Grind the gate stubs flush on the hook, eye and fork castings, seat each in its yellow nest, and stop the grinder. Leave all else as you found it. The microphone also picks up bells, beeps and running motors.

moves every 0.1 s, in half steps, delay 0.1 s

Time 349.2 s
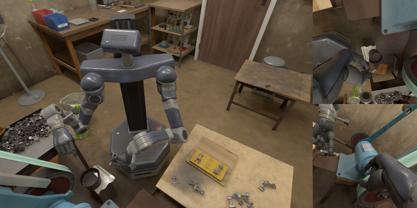C542 R399674362527588461549453427011t515529624i515565625m506544574r490541566l479539559e372709433 L444692360407532515468405505007t516463623i523443625m506440625r491459559l479462554e532692399

B500500434
B500500440
B500500447
B500500455
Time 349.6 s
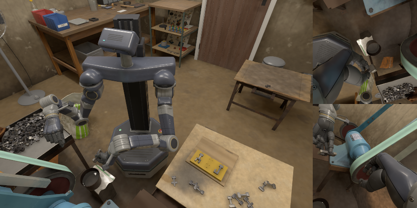C542 R380674376519588457534453418011t515529624i515565625m506544574r490541566l479539559e367709451 L423692366411532533470405511007t516463623i523443625m506440625r491459559l479462554e517692386

B500500464
B500500473
B500500483
B500500492
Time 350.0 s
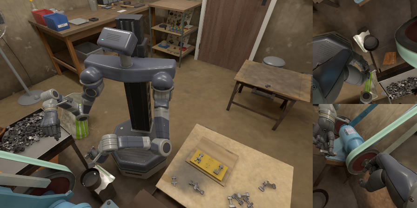C542 R371674385514588455526453415011t515529624i515565625m506544574r490541566l479539559e366709462 L413692370415532542471405514007t516463623i523443625m506440625r491459559l479462554e507692380

hold
hold
hold
hold
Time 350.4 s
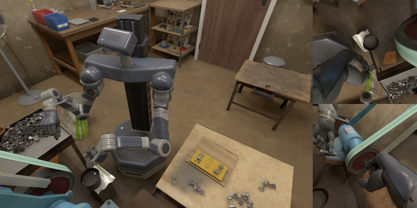C542 R371674386514588455525453415011t515529624i515565625m506544574r490541566l479539559e366709464 L413692370415532542471405514007t516463623i523443625m506440625r491459559l479462554e506692380

hold
hold
hold
R500530469497502494500 L485496456496512509500
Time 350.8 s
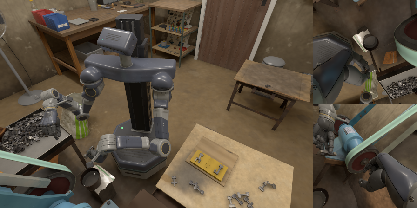C542 R371674386514588455525453415011t515529624i515565625m506544574r490541566l479539559e366709464 L413692370415532542471405514007t516463623i523443625m506440625r491459559l479462554e506692380

R500562437494506491500 L469494416493522518500
R501578422494506489500 L468496419495520517500
R501576424494506489500 L475496444496512511500
R500574427494506489500 L481496465497506505500
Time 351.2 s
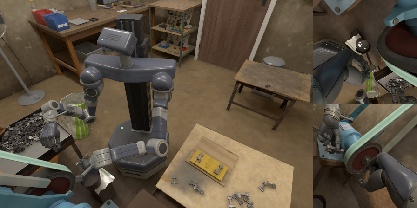C542 R371685374518586452520449416011t515529624i515565625m506544574r490541566l479539559e377715461 L408691358418526551482404520007t516463623i523443625m506440625r491459559l479462554e502687376

R500574425494506489500 L485496476
R500576425494508489500 L489498486
R501570431494508491500 L494498491
R500544457495504495500 L497498494
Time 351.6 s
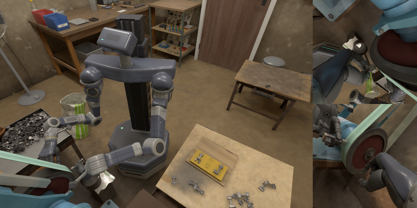C542 R371704356524582448510444417011t515529624i515565625m506544574r490541566l479539559e386718458 L404691351419525553484404521007t516463623i523443625m506440625r491459559l479462554e498683374

R501514485 L497498496
R500498500498502500500 L497498496
L497496494i500505498l500501500
L497496494t502481492i500506498m499510495
